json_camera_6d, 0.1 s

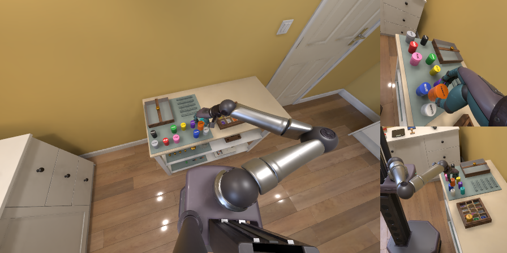R 69 -19 793, 0 52 86, -86 -43 26, 33, tips 16 22 124, 24 70 125, 7 70 125, -10 41 57, -21 40 52. Base. Camera 811, 0 -52 -86
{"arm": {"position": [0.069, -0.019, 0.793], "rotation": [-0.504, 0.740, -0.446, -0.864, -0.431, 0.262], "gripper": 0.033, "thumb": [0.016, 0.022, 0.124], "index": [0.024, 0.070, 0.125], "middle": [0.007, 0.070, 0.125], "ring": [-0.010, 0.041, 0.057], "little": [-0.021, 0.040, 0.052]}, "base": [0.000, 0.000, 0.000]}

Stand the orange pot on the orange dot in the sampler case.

{"arm": {"position": [0.136, -0.044, 0.807], "rotation": [-0.497, 0.743, -0.449, -0.868, -0.424, 0.258], "gripper": 0.018, "thumb": [0.020, 0.063, 0.107], "index": [0.021, 0.048, 0.117], "middle": [0.006, 0.049, 0.116], "ring": [-0.010, 0.041, 0.057], "little": [-0.021, 0.040, 0.052]}, "base": [0.000, 0.000, 0.000]}
